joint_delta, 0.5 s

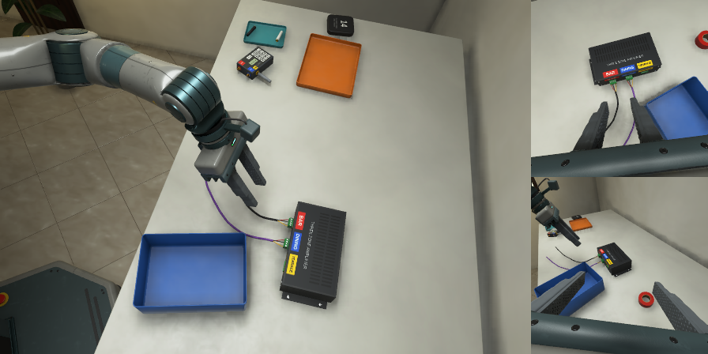R joints 53 104 -62 139 -118 22 42, 506 -395 254, 78 37 -51, 34 -93 -16, 128. L joints 72 10 -63 84 -120 86 20, 723 -74 156, 31 -31 -90, -70 -72 1, 41. Torso joints 681. Camera 559 -392 835, 25 43 -87, 91 -42 6

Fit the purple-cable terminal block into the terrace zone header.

R501499501502498502502500 L510322441186478468480500
